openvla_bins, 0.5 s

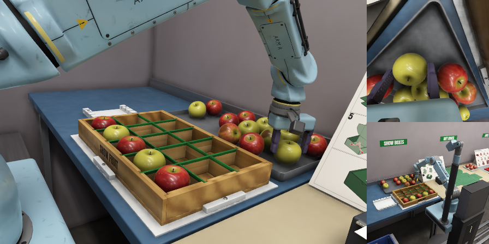R 231 63 691, -10 94 32, -98 -3 -21, 72. Base. Camera 299, 8 -95 -30

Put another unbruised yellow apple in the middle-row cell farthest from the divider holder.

128 128 128 128 127 128 215 128 128 128
